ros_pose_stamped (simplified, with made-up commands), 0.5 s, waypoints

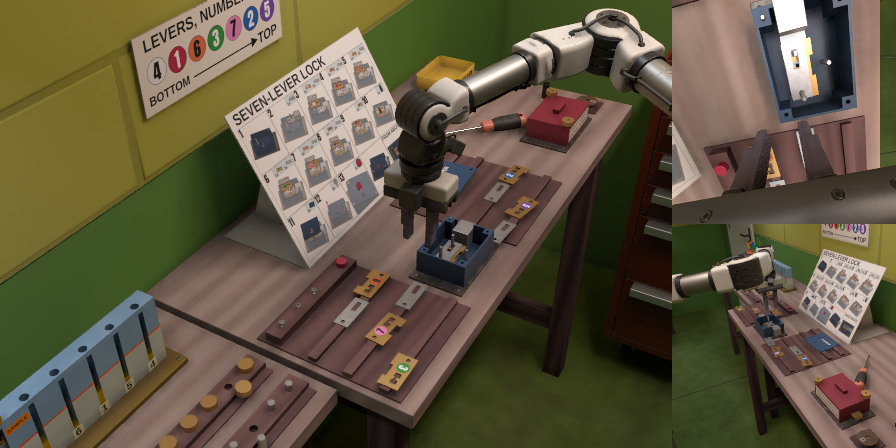R 695 168 75, 0 0 -100, -99 -11 0, 30. Base. Camera 107 1068 882, 52 -61 -59, -78 -63 -4
pose: {position: {x: 0.6947, y: 0.1679, z: 0.0749}, orientation: {x: 0.745, y: -0.667, z: 0.002, w: 0.000}}
gripper: {position: 0.0300}
base: {forward: 0.0000, left: 0.0000, turn_left: 0.000}

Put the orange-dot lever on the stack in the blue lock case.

pose: {position: {x: 0.7350, y: 0.2316, z: 0.0469}, orientation: {x: 0.745, y: -0.667, z: -0.001, w: 0.004}}
